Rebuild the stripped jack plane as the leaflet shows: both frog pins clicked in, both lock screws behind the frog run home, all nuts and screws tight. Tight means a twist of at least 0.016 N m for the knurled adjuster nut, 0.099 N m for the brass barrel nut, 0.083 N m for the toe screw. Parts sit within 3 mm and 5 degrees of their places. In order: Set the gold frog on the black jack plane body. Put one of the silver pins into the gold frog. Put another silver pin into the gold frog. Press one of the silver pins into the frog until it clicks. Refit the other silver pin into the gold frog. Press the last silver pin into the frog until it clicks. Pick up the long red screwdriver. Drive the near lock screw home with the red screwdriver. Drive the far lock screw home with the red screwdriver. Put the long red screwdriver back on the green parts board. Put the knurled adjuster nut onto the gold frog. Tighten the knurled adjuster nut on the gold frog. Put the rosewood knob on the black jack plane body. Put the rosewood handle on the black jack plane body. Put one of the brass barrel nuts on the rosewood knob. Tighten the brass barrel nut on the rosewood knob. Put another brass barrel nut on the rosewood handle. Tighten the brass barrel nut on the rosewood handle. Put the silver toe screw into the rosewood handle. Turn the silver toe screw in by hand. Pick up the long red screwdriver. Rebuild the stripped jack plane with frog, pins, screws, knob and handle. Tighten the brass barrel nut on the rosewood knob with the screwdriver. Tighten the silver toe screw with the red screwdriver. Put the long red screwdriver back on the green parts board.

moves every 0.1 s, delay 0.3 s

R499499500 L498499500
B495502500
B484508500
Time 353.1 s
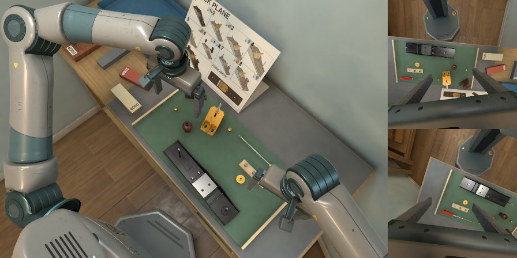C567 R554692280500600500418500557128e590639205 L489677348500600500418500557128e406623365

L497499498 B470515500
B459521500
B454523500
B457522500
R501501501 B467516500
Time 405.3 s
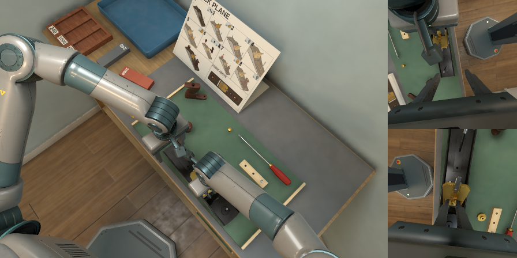C567 R512743299501600500578499563022e561647236 L481715323500600500423500436080e402627349

R499502500
R499495499500500500500
R499488499
R499482498501499500497
R500480492e501489488
R502483486
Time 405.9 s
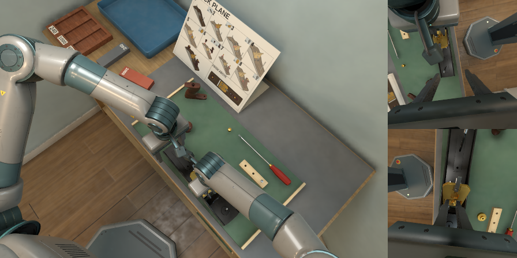C567 R512743298501600500578499563022e561647236 L481715324500600500423500436080e402627349

R505490481500499501500
R506497480
R505504484
R502508491
R500508496
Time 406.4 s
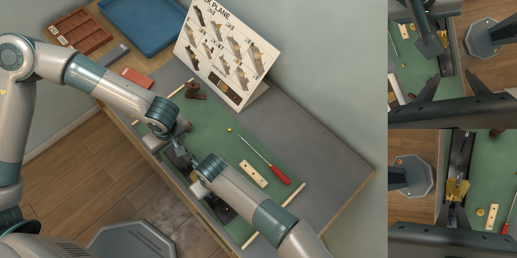C567 R513737295501600501577499564019e562644230 L481715324500600500423500436080e402627349

R499506499
hold
hold
hold
hold
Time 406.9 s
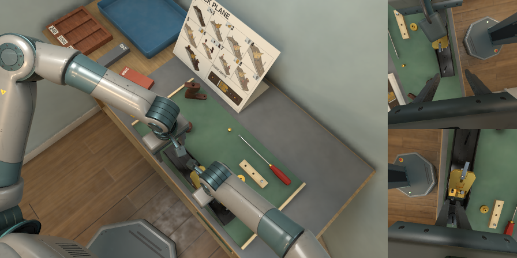C567 R515740291500600501577500564019e564646227 L481715324500600500423500436080e402627349

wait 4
R499504500
R498509500
R498513500
R499513500
hold
R499504500
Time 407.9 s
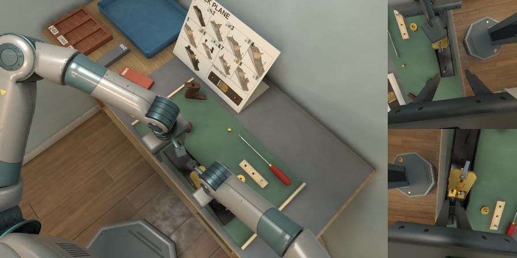C567 R515742291500600501577500564019e564647227 L481715324500600500423500436080e402627349

hold
hold
hold
R499500499
R499502499
R499505499
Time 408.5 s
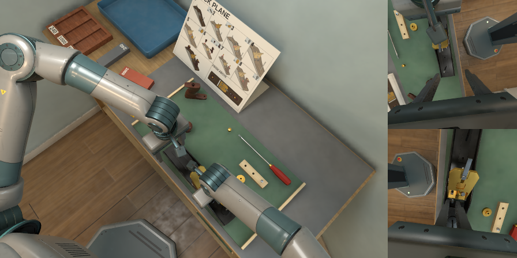C567 R515745292500600500577500564019e564649229 L481715324500600500423500436080e402627349

R499506500
R499506500
R499506500
R499505500e500502503
Re499500503
hold
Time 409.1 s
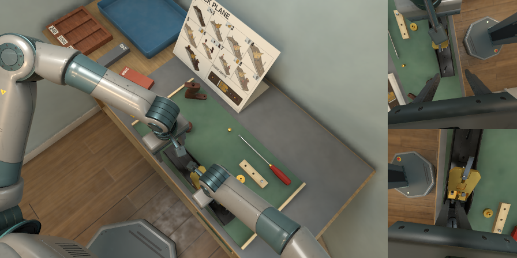C567 R515747291500600500577500564019e565650229 L481715324500600500423500436080e402627349

hold
hold
R499499499500500500481
R499499499499500500500
hold
